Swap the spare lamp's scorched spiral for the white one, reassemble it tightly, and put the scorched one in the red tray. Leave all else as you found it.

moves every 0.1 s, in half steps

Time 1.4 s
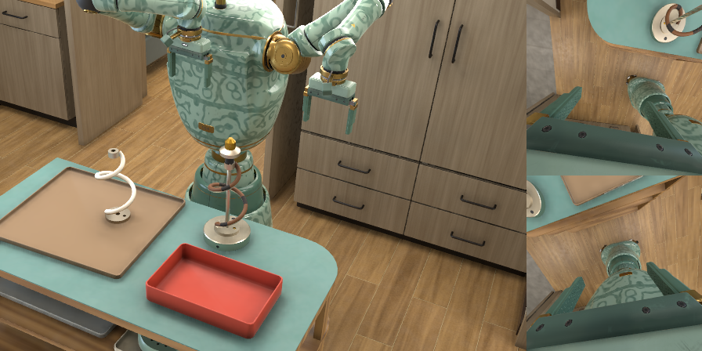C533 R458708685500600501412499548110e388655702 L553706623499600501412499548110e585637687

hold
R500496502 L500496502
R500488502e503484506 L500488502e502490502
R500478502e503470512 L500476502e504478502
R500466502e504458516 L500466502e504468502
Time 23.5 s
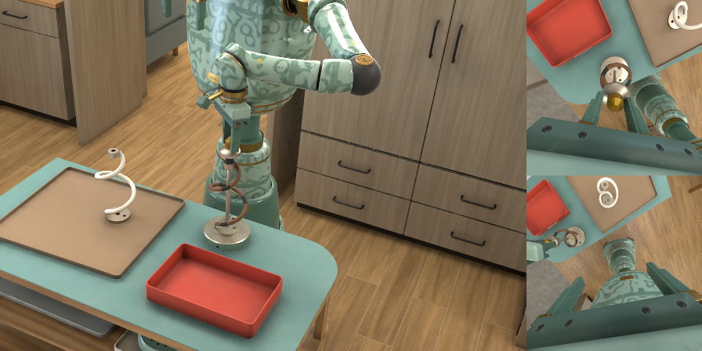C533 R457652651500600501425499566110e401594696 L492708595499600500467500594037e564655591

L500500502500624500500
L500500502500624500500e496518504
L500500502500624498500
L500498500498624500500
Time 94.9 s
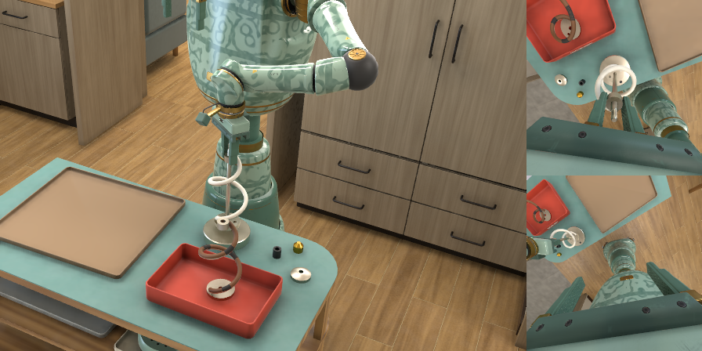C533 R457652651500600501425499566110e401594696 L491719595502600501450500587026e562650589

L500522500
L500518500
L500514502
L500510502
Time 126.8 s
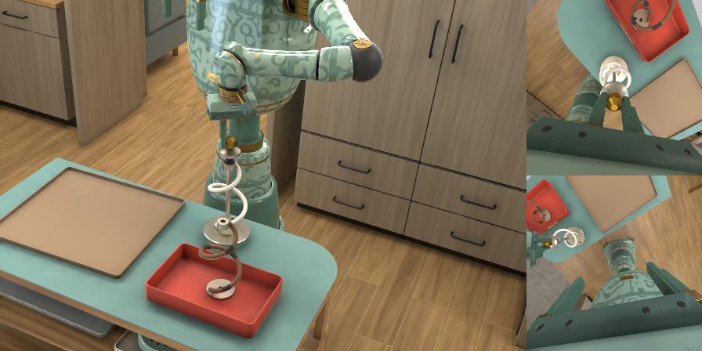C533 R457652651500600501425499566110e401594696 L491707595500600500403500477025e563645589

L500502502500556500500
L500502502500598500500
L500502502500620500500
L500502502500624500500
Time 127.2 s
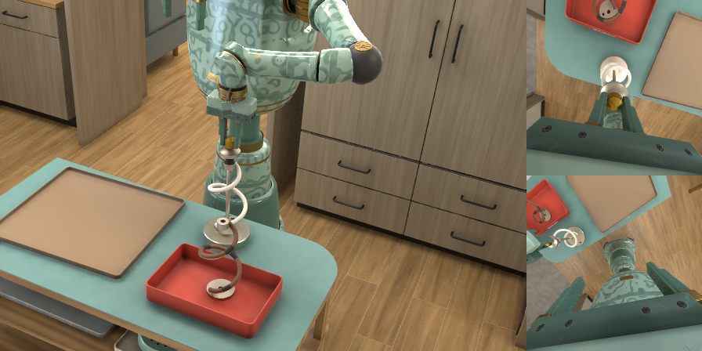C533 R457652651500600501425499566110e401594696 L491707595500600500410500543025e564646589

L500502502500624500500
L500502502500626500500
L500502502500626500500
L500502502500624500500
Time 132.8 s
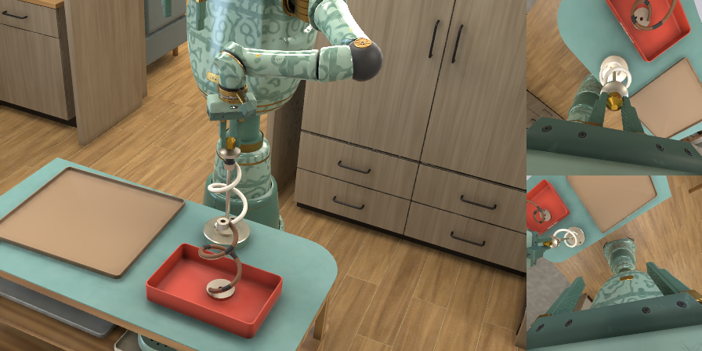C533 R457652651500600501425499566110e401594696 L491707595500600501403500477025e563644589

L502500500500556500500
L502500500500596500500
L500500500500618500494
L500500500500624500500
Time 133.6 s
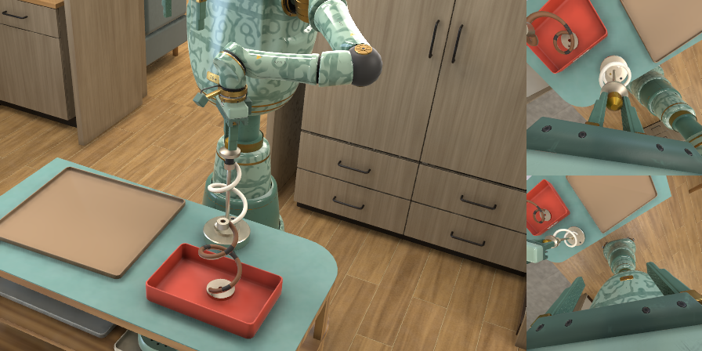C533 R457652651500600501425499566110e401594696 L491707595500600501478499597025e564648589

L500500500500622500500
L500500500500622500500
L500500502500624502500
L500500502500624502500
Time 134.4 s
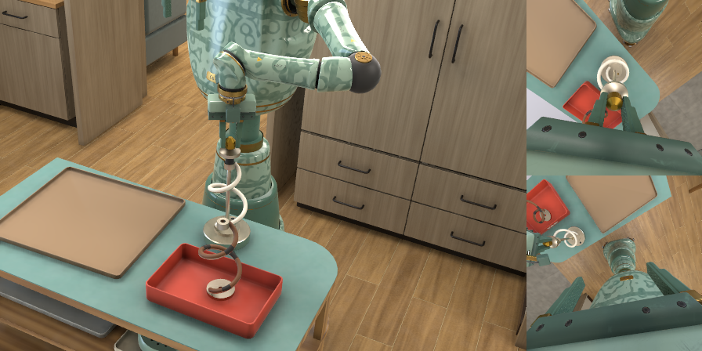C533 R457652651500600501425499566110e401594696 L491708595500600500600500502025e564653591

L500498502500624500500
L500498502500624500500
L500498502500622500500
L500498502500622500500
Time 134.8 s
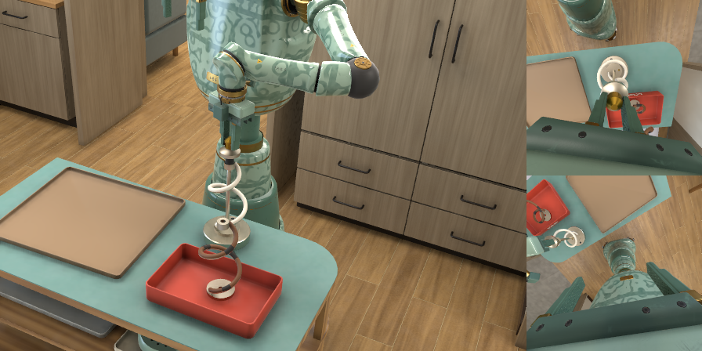C533 R457652651500600501425499566110e401594696 L491708595500600500565500424025e564656591

L500498502500624500500
L500498502500624500500
L502498502500624500500
L502498502500616500500
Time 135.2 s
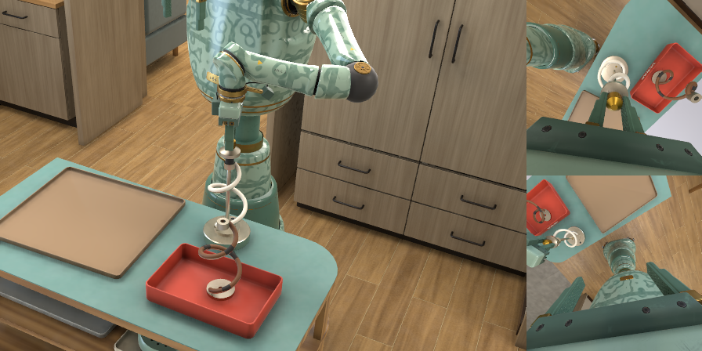C533 R457652651500600501425499566110e401594696 L491708595500600500482500402025e564659592

L502498502500574500500
L502498502500528500500
hold
hold
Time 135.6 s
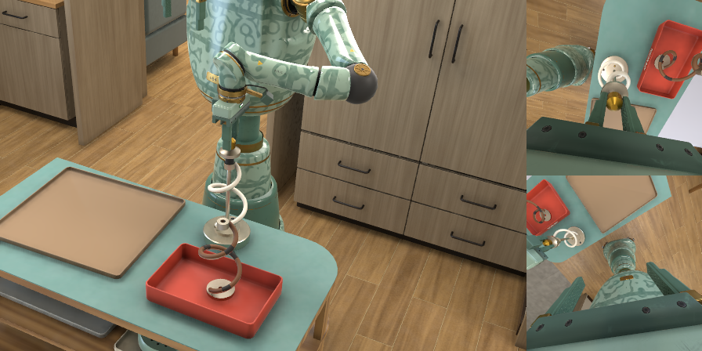C533 R457652651500600501425499566110e401594696 L491708595500600500460500408025e564660593

L500498502500494500512
L500498502500482500500
L500498500500444500500
L500500500500402500500
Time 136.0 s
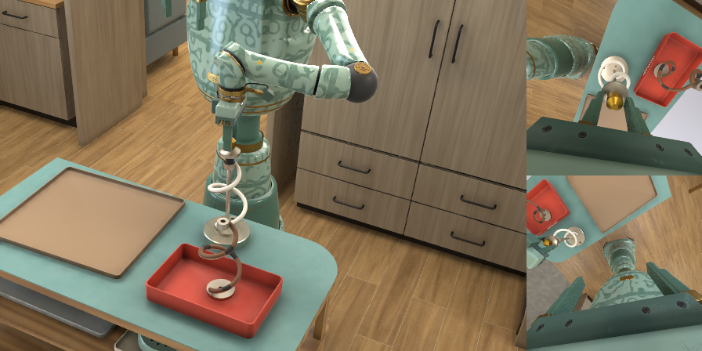C533 R457652651500600501425499566110e401594696 L491707595500600500477500403037e564660592

L500500500500380500500
L500498500500376500500
L502498500500376500500
L502500502500378500500
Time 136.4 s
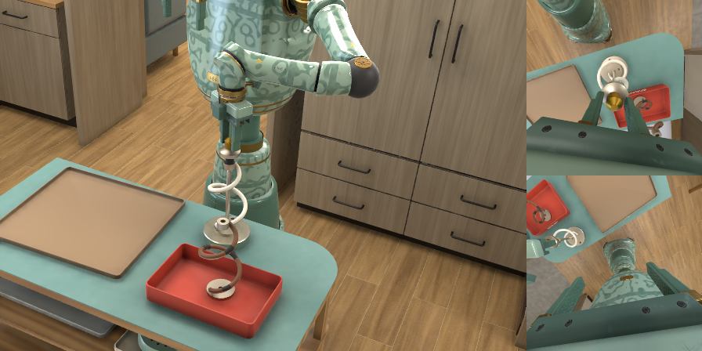C533 R457652651500600501425499566110e401594696 L491708595500600500568500427037e564656591

L500500502500378500500
L500500500500376500500
L500498500500376500500
L500498500500376500500
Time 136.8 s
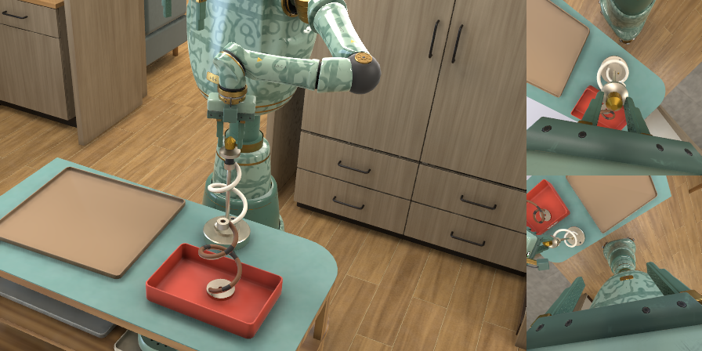C533 R457652651500600501425499566110e401594696 L491708595500600501600500507037e564653591

L500500502500378500500
L500500502500378500500
L500498502500376500500
L500498500500376500500
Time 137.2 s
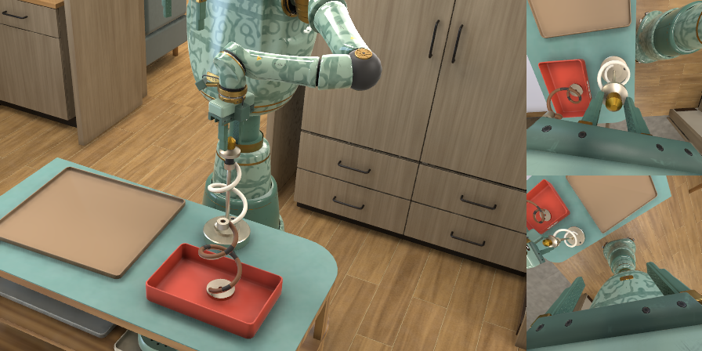C533 R457652651500600501425499566110e401594696 L491708595500600500557500582037e564651590

L500500500500376500500
L502500500502376500500
L502498500500378500500
L500498502500378500500
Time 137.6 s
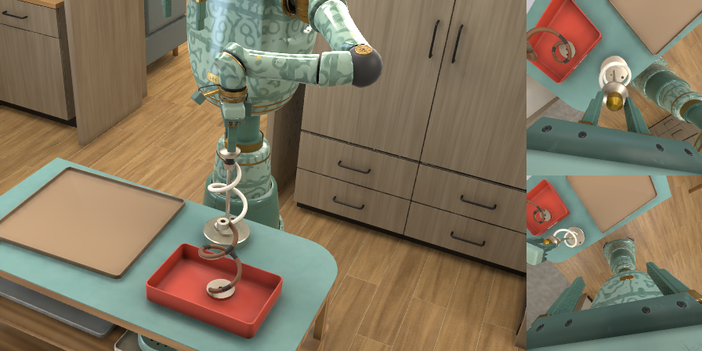C533 R457652651500600501425499566110e401594696 L491708595500600500473500596037e564648590

L500500502500376500500
L500500500500376500500
L500500500500376500500
L500498500500378500500
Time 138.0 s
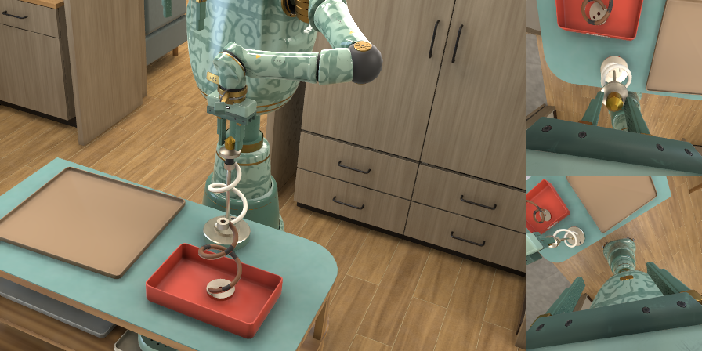C533 R457652651500600501425499566110e401594696 L491708595500600500408500539037e564646589

L500498500500378500500
L500500502500384502500
L500500502500426502500
L500498502500470500500
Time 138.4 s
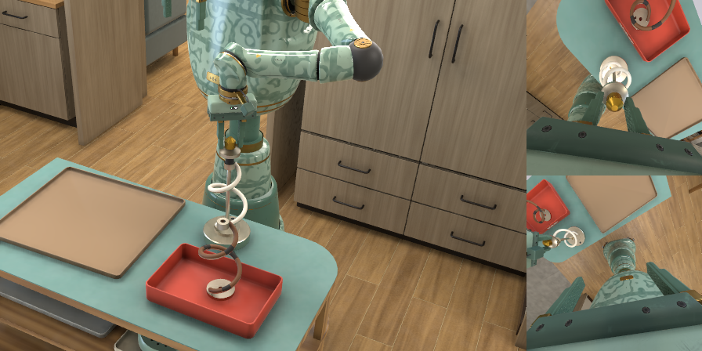C533 R457652651500600501425499566110e401594696 L492708595500600500403500475037e564644589

L500498500
hold
L500500500500502500483
L500500502500506500500
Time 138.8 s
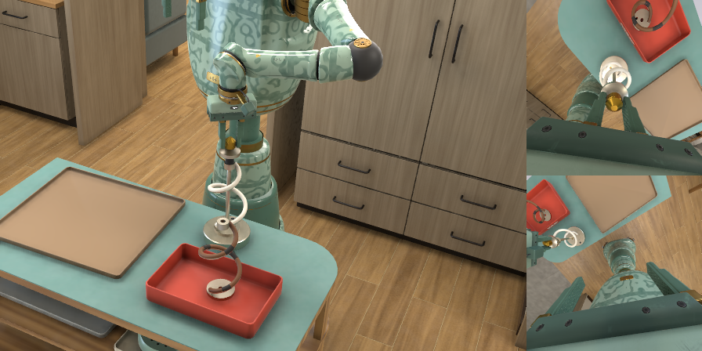C533 R457652651500600501425499566110e401594696 L491708595500600500403500475025e563644589

L500498502500518500500
L500498502500556500500
L500498502500598500500
L500498502500620500493
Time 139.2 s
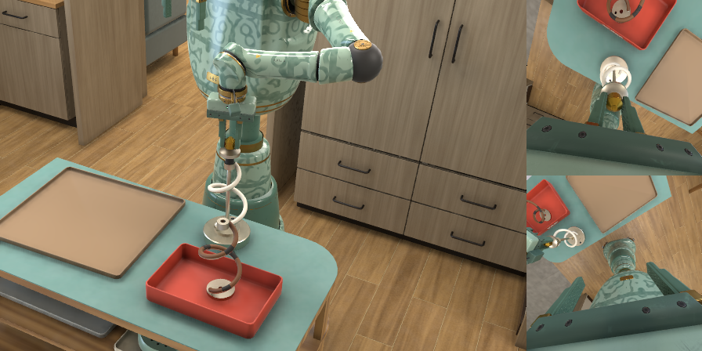C533 R457652651500600501425499566110e401594696 L491708595500600500403500523025e563645589

L500498502500624500504
L500498502500622500500
L500498502500622500500
L500498502500624500500
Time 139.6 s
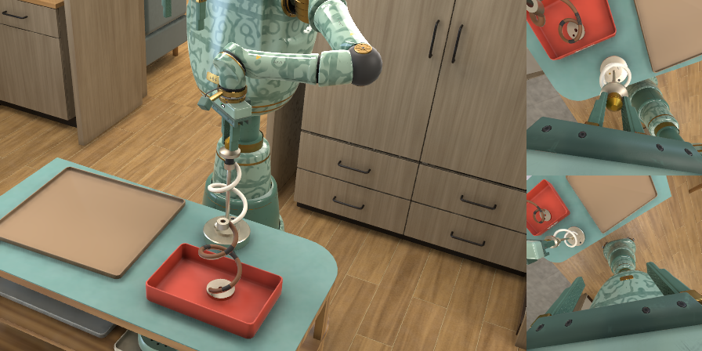C533 R457652651500600501425499566110e401594696 L491708595500600501456499590025e564647589

L500498502500624500500
L500498500500624500500
L502498500500624500500
L500498500500624500500
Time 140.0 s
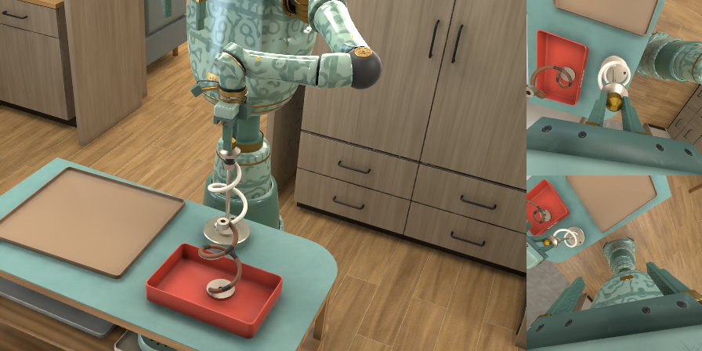C533 R457652651500600501425499566110e401594696 L491708595500600501543499590025e564650590

L500498500500622500500
L500498500500622500500
L500498500500624500500
L500498500500624500500
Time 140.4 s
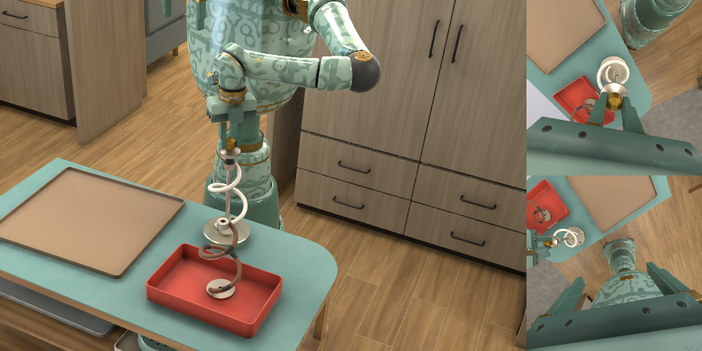C533 R457652651500600501425499566110e401594696 L491708595500600501597500524025e564652590

L500498500500624500500e503520506
L500498500500624500500
L500498500500624502500
L500498500500622502500
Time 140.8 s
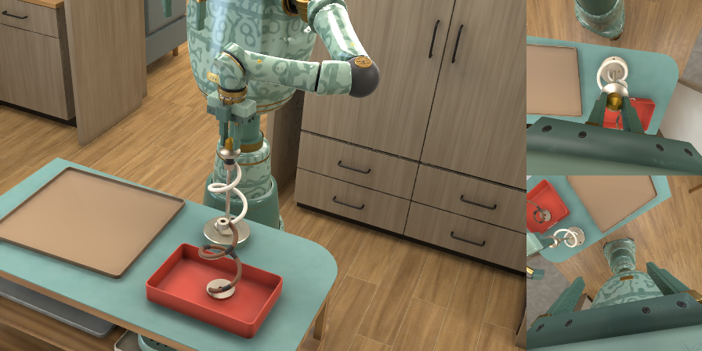C533 R457652651500600501425499566110e401594696 L491708595500600501580500440025e564656591

L500498500500622500500
L500498500500624500500
L498498502500624502500
L498498502500624502500
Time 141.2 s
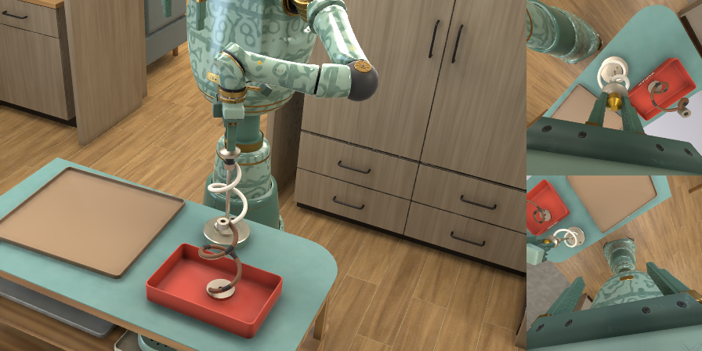C533 R457652651500600501425499566110e401594696 L491708595500600501504501400025e564658592

L498498502500616500500
L498498502500574500500
L498498502500528500500
hold
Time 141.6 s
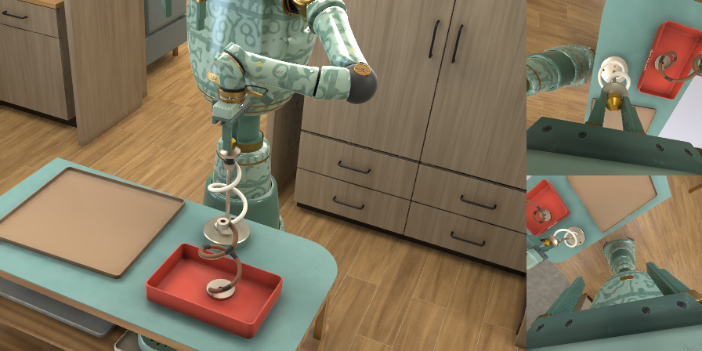C533 R457652651500600501425499566110e401594696 L491708595500600500460500408025e563660593

hold
L500498502500494500511
L500498502500482500500
L500498500500444500500
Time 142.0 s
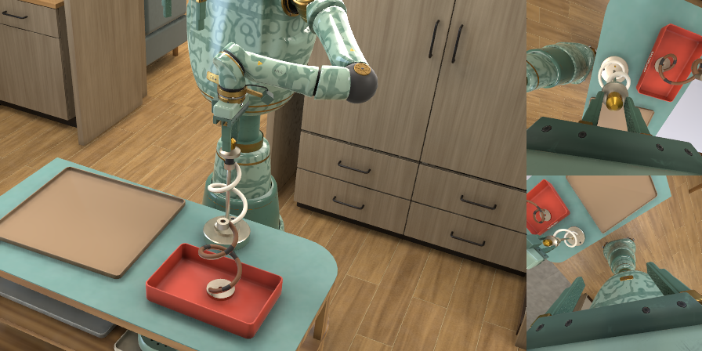C533 R457652651500600501425499566110e401594696 L491708595500600501469501405036e564660593

L500500500500402500500
L502500500500380500500
L500500502500378500500
L500498502500378500500
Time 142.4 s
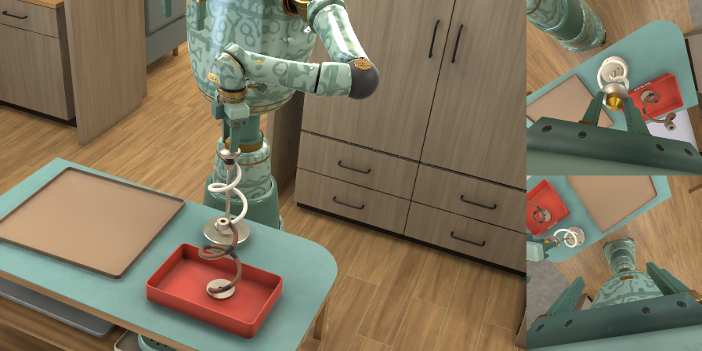C533 R457652651500600501425499566110e401594696 L491708595500600501550501414036e564657592

L500498500500376500500
L500498500500376500500
L502500500500376500500
L500500500500378500500
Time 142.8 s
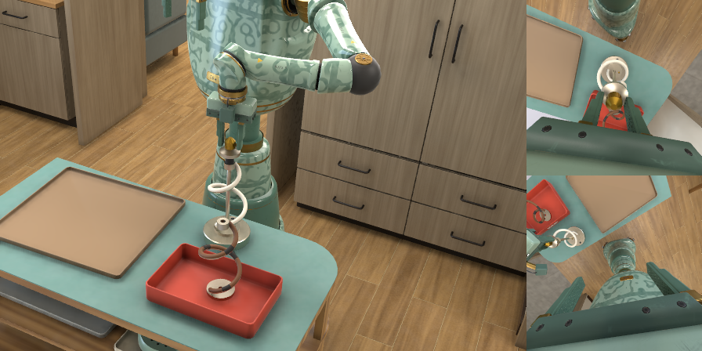C533 R457652651500600501425499566110e401594696 L491708595500600501599500485036e564654591

L500500502500378500500
L500498502500376500500
L500498502500376500500
L500500500500376500500
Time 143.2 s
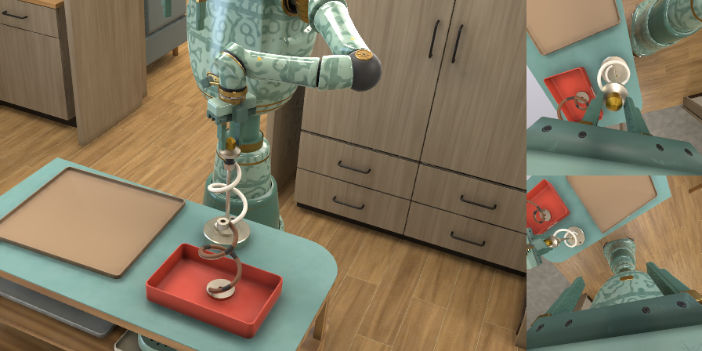C533 R457652651500600501425499566110e401594696 L491708595499600500574500567036e564651590

L500500500500376500500
L500500500502376500500
L500498500502378500500
L502498500500378500500
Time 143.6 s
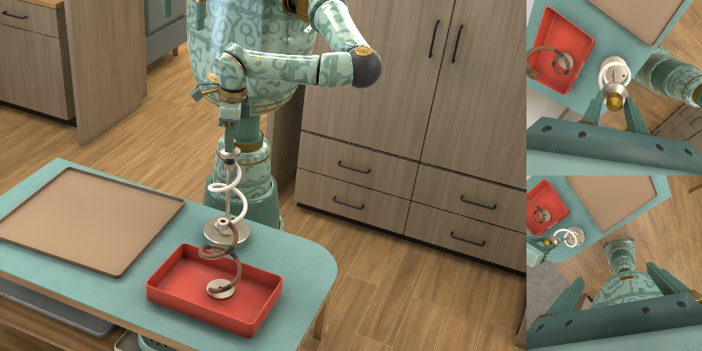C533 R457652651500600501425499566110e401594696 L491708595500600501495499600036e564649590

L502500502500376500500
L500500502500376500500
L500498500502376500500
L500498500502378500500
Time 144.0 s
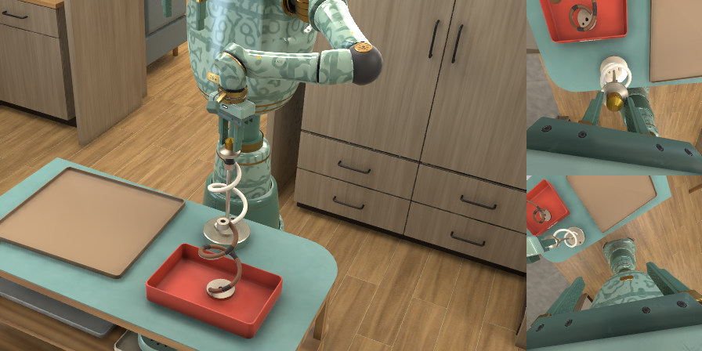C533 R457652651500600501425499566110e401594696 L491708595500600501419499559036e564647589

L500500500500378500500
L500500502500376500500
L500498502500384500500
L500498502500426500500
